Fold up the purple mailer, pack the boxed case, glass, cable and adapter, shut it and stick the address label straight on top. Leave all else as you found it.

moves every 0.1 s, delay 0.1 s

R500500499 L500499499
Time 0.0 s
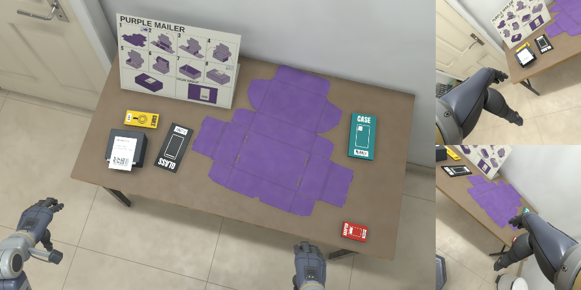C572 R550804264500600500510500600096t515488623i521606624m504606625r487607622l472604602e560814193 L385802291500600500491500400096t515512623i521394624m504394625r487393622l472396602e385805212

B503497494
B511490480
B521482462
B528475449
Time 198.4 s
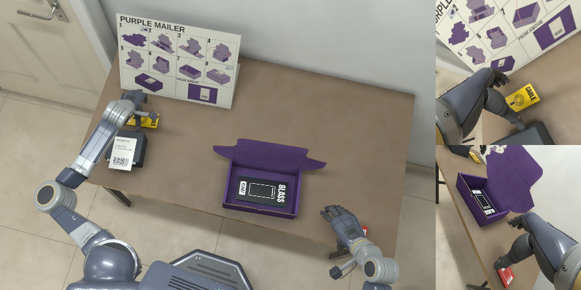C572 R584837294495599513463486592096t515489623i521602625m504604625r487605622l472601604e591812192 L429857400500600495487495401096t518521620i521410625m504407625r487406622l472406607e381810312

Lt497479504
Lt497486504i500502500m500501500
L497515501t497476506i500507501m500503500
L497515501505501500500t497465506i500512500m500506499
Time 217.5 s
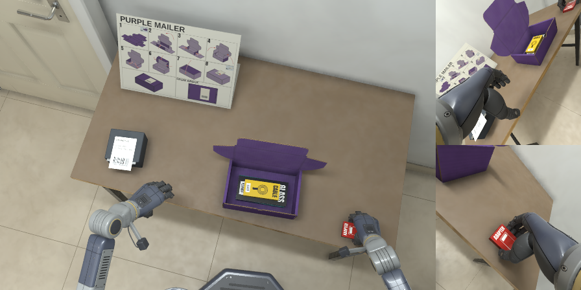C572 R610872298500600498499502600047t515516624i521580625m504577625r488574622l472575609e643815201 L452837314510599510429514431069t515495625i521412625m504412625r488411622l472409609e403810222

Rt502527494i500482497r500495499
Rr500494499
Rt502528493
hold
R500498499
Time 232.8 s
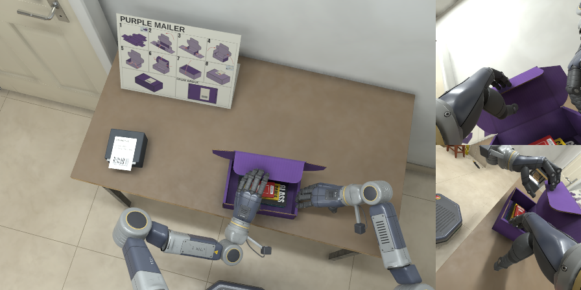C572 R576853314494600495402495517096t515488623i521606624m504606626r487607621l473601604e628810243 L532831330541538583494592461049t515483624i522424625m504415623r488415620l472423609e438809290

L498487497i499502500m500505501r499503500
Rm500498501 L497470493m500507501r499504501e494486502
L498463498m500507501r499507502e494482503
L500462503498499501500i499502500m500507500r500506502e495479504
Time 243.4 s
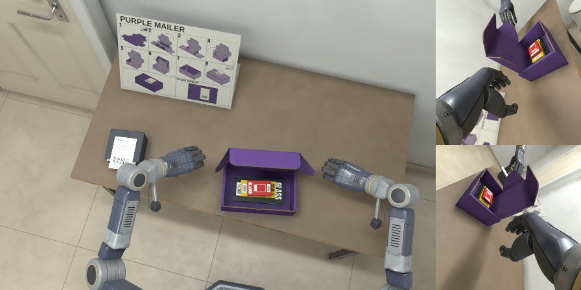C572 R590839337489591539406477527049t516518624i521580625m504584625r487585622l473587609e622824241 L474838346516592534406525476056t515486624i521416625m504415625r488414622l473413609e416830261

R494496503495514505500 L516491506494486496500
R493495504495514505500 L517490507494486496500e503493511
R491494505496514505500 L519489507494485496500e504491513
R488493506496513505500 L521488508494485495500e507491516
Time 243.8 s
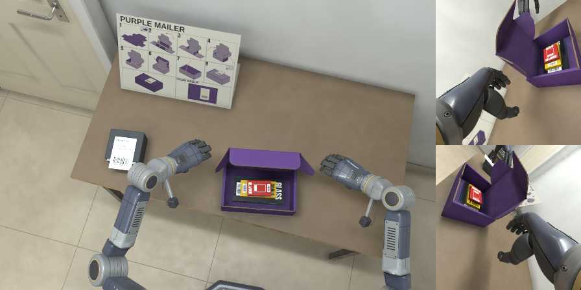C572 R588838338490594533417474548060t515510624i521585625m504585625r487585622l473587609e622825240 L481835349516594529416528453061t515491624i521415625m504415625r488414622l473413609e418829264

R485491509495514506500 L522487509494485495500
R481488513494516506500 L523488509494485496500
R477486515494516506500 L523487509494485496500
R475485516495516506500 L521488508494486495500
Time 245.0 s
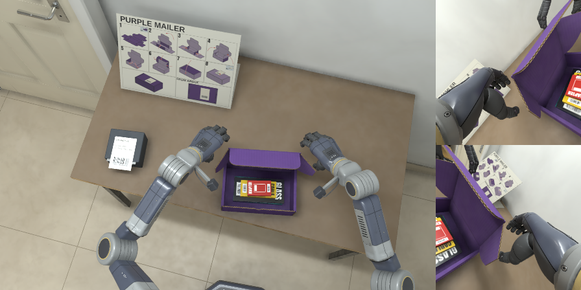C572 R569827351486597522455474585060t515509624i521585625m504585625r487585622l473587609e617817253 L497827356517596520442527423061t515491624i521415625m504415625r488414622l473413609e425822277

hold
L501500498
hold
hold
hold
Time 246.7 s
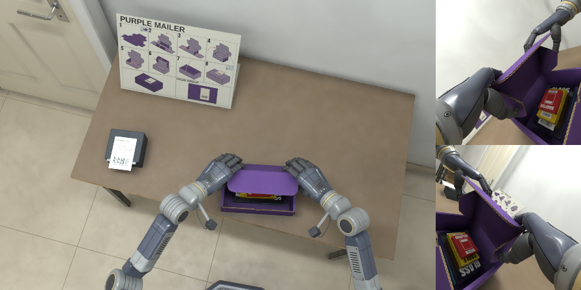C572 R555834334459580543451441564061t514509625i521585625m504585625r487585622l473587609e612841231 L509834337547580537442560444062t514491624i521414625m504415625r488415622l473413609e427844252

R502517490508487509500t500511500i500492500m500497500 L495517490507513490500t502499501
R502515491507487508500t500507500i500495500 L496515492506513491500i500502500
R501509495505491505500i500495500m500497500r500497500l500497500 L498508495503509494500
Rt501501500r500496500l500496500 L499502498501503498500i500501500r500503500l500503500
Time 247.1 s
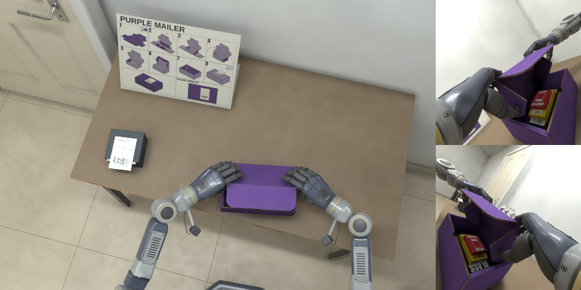C572 R555840330441569543450427547054t514514625i521583625m504582625r487580622l473581609e605848225 L508841333564569534443572461062t516492625i521415625m504415625r488415622l473413609e430850241

R500500499t500500499 Lt500494499i500503500m500501500r500505500l500505500
Rt500499500i500496500 Lt499492499m500502500
Rt500499500i500497500
Lt500494500i500505500m500503500r500503500l500503500
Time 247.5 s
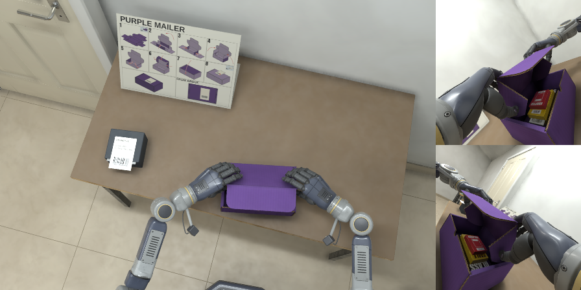C572 R555841330440568542449427546054t513513624i521583626m504580626r487576622l473578609e604848225 L508841333565568534443573461057t515488624i521415625m504416625r488419622l473418609e430851241

Rt501499500 Lt501495500i500506500m500503500r500504500
Rm500501500 Lm500503500l500503500
Lt501497500r500503500l500502500
Ri500498500 Lt501498500l500502500
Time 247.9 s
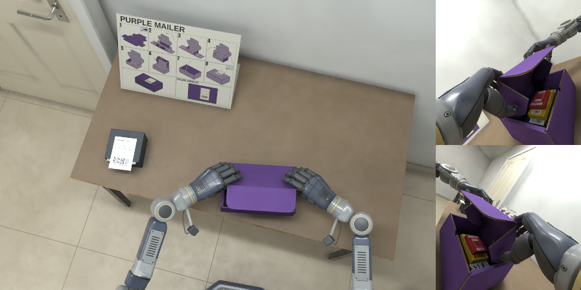C572 R555841330440568542449427546055t513511624i521582626m504580626r487576622l473578609e604848225 L508841333565568534443573461053t515486624i521417625m504420625r488423622l473421609e430851241

L500499499t501499500i500503500
R502503502502498503500 L495487499500499501500
R505507505505495507500 L488471498499498501500t501500500i500502500
R505509505506494509500 L487467497496495502500t500501500i500499500m500499500r500497500l500498500e478484510
R504510502506496509500 L492472495494491505500t500505500i500496500m500495500r500491500l500491500
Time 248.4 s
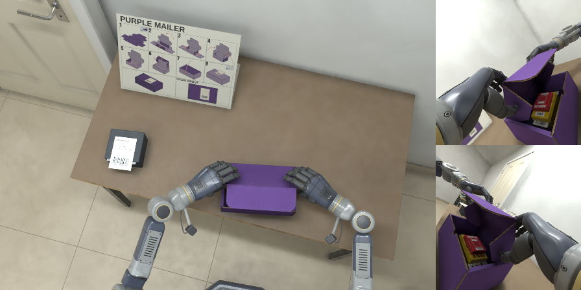C572 R556842331435564542451423541056t514511624i521583626m504581626r487576622l473578609e603848227 L505835333564569534443572460052t515487624i521420626m504420625r488424622l473422609e427849242

R503511499506499508500t501501500 L495476493493488506500
R503512498505500508500 L496477492492487506500t500503500m500497500
R502509498503500506500 L501481491491486506500
Rt501498500 L507485492491485506500
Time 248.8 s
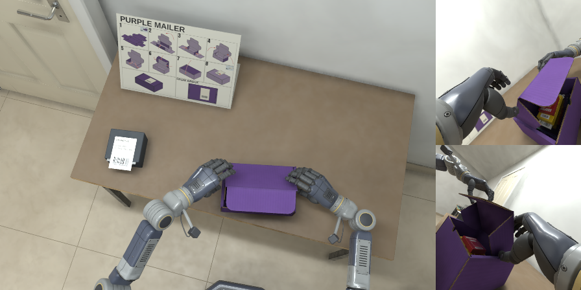C572 R558845331427551545461414533055t514513624i521585626m504581626r487576622l473578609e599850227 L502824330552578536445562444060t515491624i521416626m504416625r488416622l472414609e418841247

L511489494491486506500
L512494495492487506500
L514497495493488506500
L518498494493488505500
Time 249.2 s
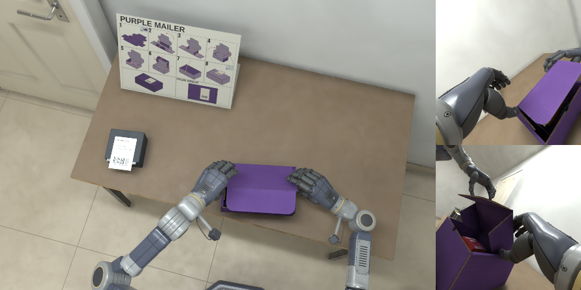C572 R558846331426549545463413533053t515516624i520586626m504581626r487576622l473578609e599851227 L505820327536587534454548425060t515491624i521416626m504416625r488415622l473413609e420835259

L521501494492488506500
L522503494492487506500
L523503495493487506500e532477537
L524503495492487506500
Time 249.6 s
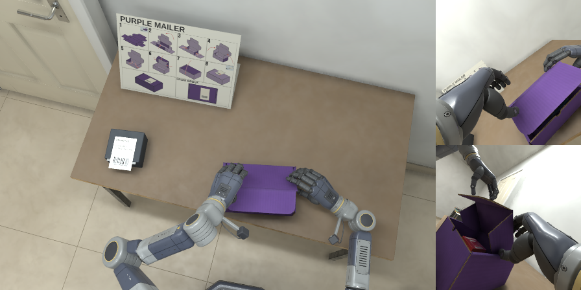C572 R558846331426549545462413533053t515516624i520586626m504581626r487576622l473578609e599851227 L514820325523593529466535413060t515491624i521416626m504416625r488415622l473413609e430828276

L523503494492487506500
L523503494492487506500
L523503494492487507500
L523503495492488507500
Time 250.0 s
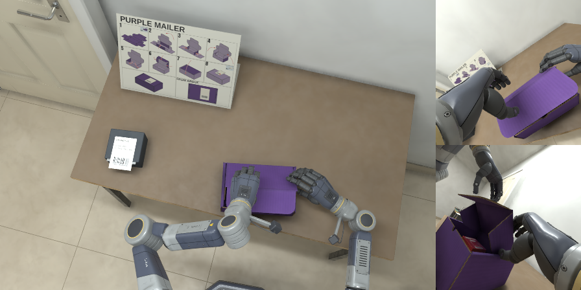C572 R558846331426549545462413532053t515516624i520586626m504581626r487576622l473578609e598851227 L524822322509598520483521404060t515491624i521416626m504416625r488415622l473413609e447819289

L516502496495492504500
hold
L500500499500499500500
L499499499500500500500
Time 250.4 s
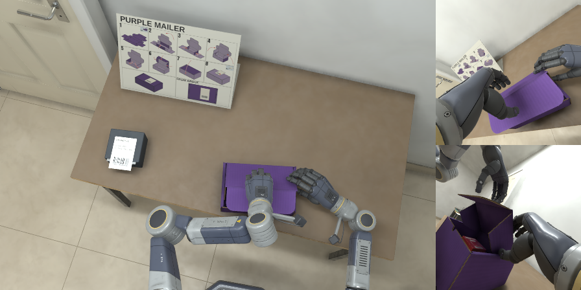C572 R558846331426549545463413532053t515516624i520586626m504581626r487576622l473578609e598851227 L531823321501599513494513401060t515491624i521416626m504416625r488415622l473413609e460814293

L499500499
L499505501499500500500
L499512502498500500500
L499514501501500500500e493506497
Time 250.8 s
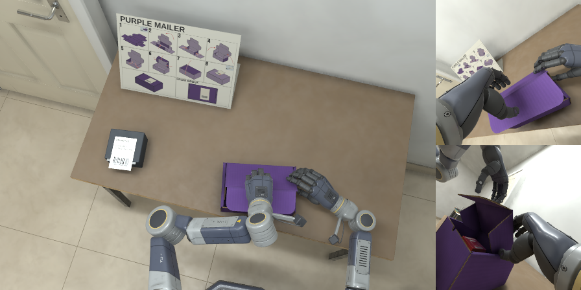C572 R558846331426549545463413532053t515516624i520586626m504581626r487576622l473578609e598851227 L531824321501599512494512401060t515491624i521416626m504416625r488415622l473413609e460815293

L499514499507500500500
L500514498509500499500
L500516500507500499500
L500516502506500499500
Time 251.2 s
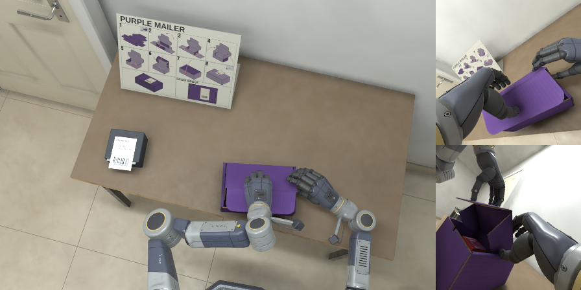C572 R558846331426549545462413532051t515516624i521584626m504581626r487576622l473578609e598850227 L531830321501598519494519402060t515491624i521416626m504416625r488415622l473413609e457818291

L499516504505500500500
Rt500494501i500502500m500503500r500507500l500504500 L499516506505500500500t501500500
Rt500497501i500499500m500500499r500505500l500508500 L500516507504500499500
Rt500491501i500503500m500503500r500508500l500507500 L500517505504500499500t501499500e493506496
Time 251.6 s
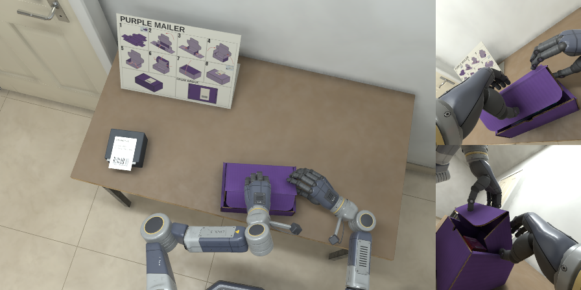C572 R558846331426549545462413532050t515517624i521581626m504582626r487577622l473578610e598850227 L531837323501596527494527404061t515492624i521416626m504416625r488415622l473413609e455823289

Rt501489500l500504500 L499517502505500500500
Rt501487500l500502500 L498517497507500500500t501497500
Rt501486500 L498517493510500499500
Rt501485500 L498512494508500499500t500496500
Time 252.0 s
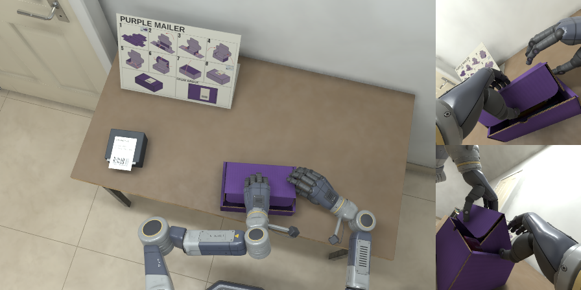C572 R558846331426549545462413532053t515516624i521584626m504584625r487585622l472586610e598851227 L531844324502594535494535406063t515493624i521415625m504415625r488415622l473413609e452826286

Rt501484499 L499506497
Rt501484499 Lt500495501
Rt502483499
Rt502482499 Lt499494501i501502500m500502501
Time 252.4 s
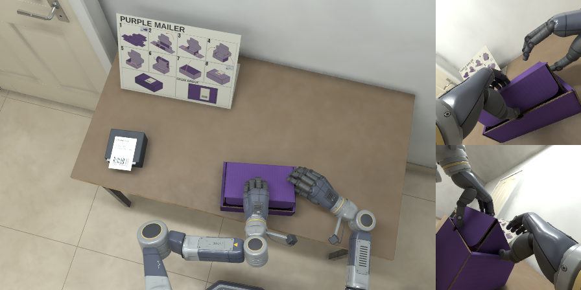C572 R558846331425549545463413532054t515515624i521584626m504584625r487585622l472587610e598851227 L531847323503591542494542409064t516493624i521414625m504414625r488415622l473413609e451828284

R507495497t502481499 L499501499494499501500t499494500i501503500
R518483495t502480499 L499501497487499501500m500503501
R526475493e515493498 L499501496484500501500t500494499
R528472491t499504501e517491498 L499502496484500501500m500504500
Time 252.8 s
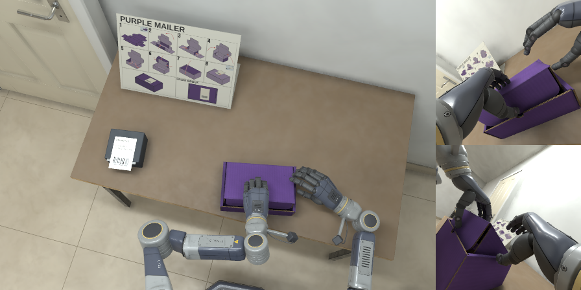C572 R562842330425549545462413532070t517500624i521584626m504584625r487585622l472587610e600850227 L531847322502594534495534406063t515492625i522414625m504413626r488415622l473413609e452828285

R519480492t499512501 L499503497484500501500i499503500m500505499
R507491496t499512501 L499503497483500501500m500506499
Rt499507500 L499505497483500501500m500507499e506494505
Rt499503500 L499507497483500501500t500501500i500499500
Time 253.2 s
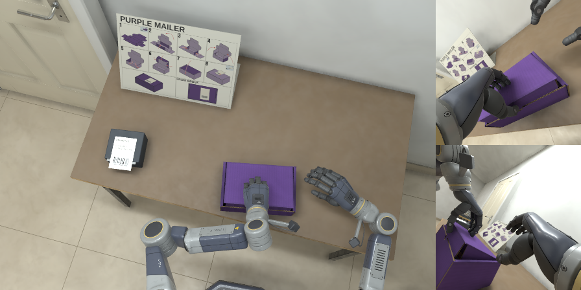C572 R570834328425549545463413533063t516506624i521584626m504584625r487585622l472587610e605848226 L530848321501599510494510401057t515487624i521417625m504413626r488415622l473413609e454827286

L500509497487500501500t500503500m500505499
Rt500501500 L500510498492500501500t500504500m500503500
L499508498496501500500m500499500
Lm500497500
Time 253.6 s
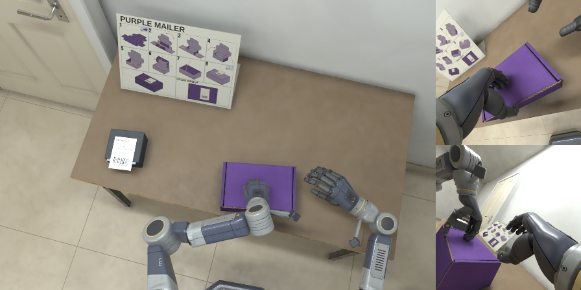C572 R570834328425549545463413532061t515509624i521584626m504584625r487585622l472587610e605848226 L530852319499600491495491401057t515489624i521416625m504419625r488415622l473413609e456826287

Lm500496500
hold
hold
hold
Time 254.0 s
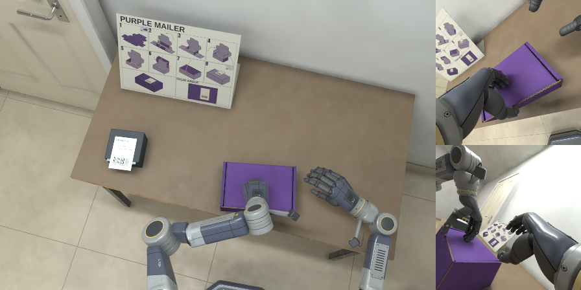C572 R570834328425549545463413532060t515509624i521584626m504584625r487585622l472587610e605848226 L530852319500600491494491401060t515490624i521415625m504416625r488415622l473413609e456826287

R510499485495503494500t500505500i500496500m500495500r500495500l500496500 L499487494t500493500i500506500m500506500r500505500l500507500
R519499470490506489500 L499473490t500487500i500513500m500512500r500512500l500513500
R522498464489507488500t500505500i500495500m500495500r500495500 L499477492i500512500r500512500
R521498464489507488500t500504500i500495500m500495500r500495500l500497500 L499491496t500496500i500502500m500500501r500506500l500503500
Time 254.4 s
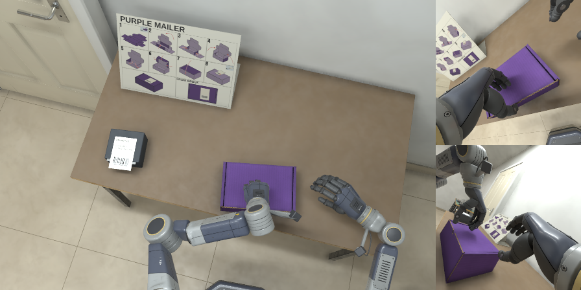C572 R576835320434561544456421543053t515513624i521581626m504580626r487581622l472583610e606849220 L530845317500600490494490401044t515482624i521424625m504424625r488423622l472423609e457824288

R521499466488507488500t500504500i500495500m500495500r500495500l500497500e509496475 Lt501486498i500506499m500502500r500504499l500502500
R521500466487507487500t500504500i500494500m500495500r500495500l500497500 Lt500501500i500501500m500501500
R521499466488507487500t500504500i500494500m500495500r500495500l500497500 Lt501490498i500508499m500506499
R521499466488506488500t500504500i500494500m500495500r500495500l500497500 Lt499504501i500500501m500503500
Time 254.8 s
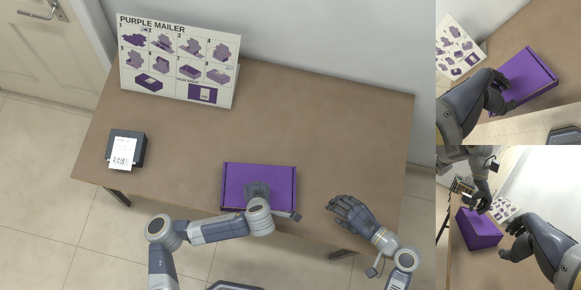C572 R587835304453580538448440561042t515517624i521574626m504574626r487575622l472580610e609848208 L530844317500599490494490401032t516474624i521429625m504427625r488429621l472426609e458823289

R521499466488506488500t500504500i500494500m500495500r500495500l500497500 Lt500494499i500503500m500501500
R521500467488507487500t500504500i500494500m500495500r500495500l500497500e512489481 Lt499505501i500498500m500500501
R520500467488507487500t500504500i500494500m500495500r500495500l500496500e513488481
R520500466488507488500t500504500i500494500m500494500r500495500e512488483 Li500498500
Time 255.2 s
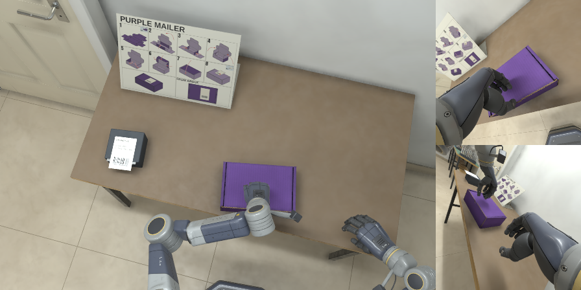C572 R598836289474593527447463576031t515522624i521567626m504568626r487569622l472576610e613845199 L530844317500599490494490401029t515473624i521431625m504429625r488429621l472427609e458823289

R521500467488507488500t500505500i500494500m500494500r500495500l500496500e511487484
R519500470489506488500t500505500i500494500m500494500r500495500l500496500e510487485
R511500481493503493500t500505500i500494500m500494500r500495500l500496500
Rt500505500i500494500m500494500r500495500l500495500 L499500499
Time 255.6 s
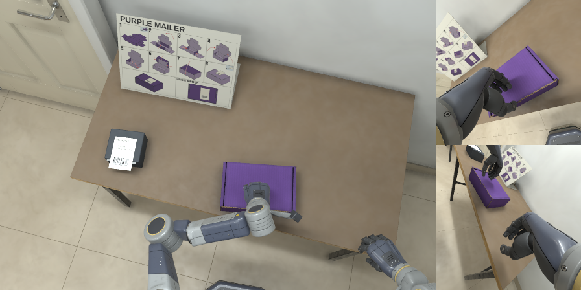C572 R608837275492599513450485586018t515527624i521559626m504561626r487562622l472571610e617840191 L530844317500599490494490401033t515477624i521429625m504429626r488429621l472427609e458823289

Rt500505500i500493500m500494500r500495500l500495500
Rt500505500i500494500m500494500r500494500l500494500
Rt499505500m500494499r500494500l500494500
Rt499505500r500494500l500494500
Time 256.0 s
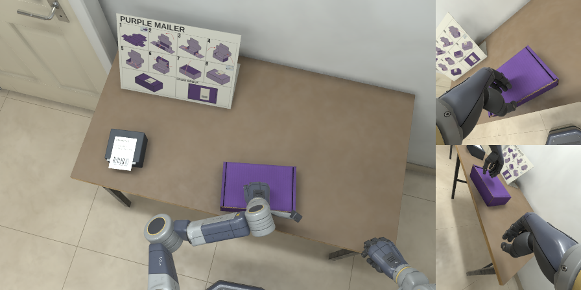C572 R608837275493599512450486586005t516533625i521552626m504553626r487556622l472564610e618839191 L530844317499599490494490401033t515477624i521429625m504429626r488429621l472427609e458823289

R499499499t500505500m500498500l500494500
R499499499t500505500l501494500 L498499500
Rt500506500l501494500
Rt500502499i500499499l500495499 L499499499
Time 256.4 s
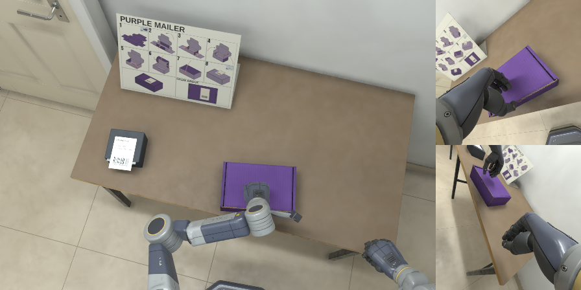C572 R608837275493599512450486586000t515538625i521551626m504551626r487551622l472557610e618839191 L530844317499599490494490401033t515477624i521429625m504429626r488429621l472427609e458823289

Rt501508497i500495498m500498499
Rt501513495i500493497m500497498l500499500
Rt501510497i500497499m500498499
Rt501505499i500500499m500500499 B500503504
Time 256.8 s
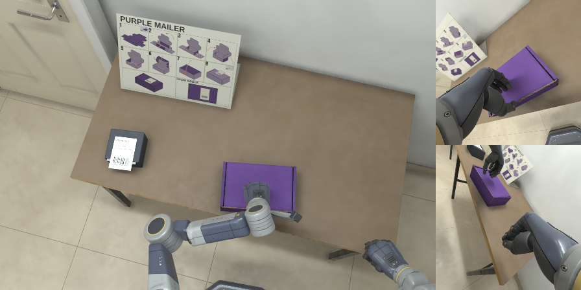C572 R608837275493599512450486586000t514540624i521548625m504549625r487551622l472553609e618839191 L530844317500599490494490401033t515477624i521429625m504429626r488429621l472427609e458823289

Rt501503499i500501500m500501500 B502511516
B504521533
R495498501500500499500m500499500 B504531548
Rm500499500 B505538558
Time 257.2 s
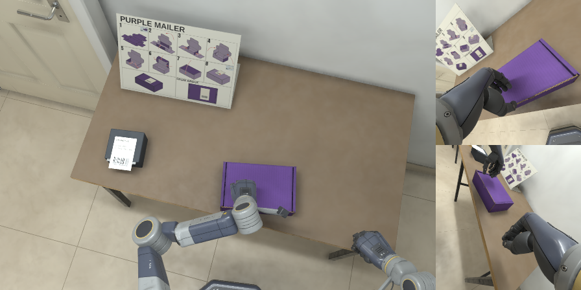C572 R597837283491599511444486582000t514539624i521549625m504550625r487551622l472553609e613839198 L516844319500599490501490401033t515477624i521429625m504429626r488429621l472427609e448823287

B506541563
B505541562
R502500498 B504537557
B504530547
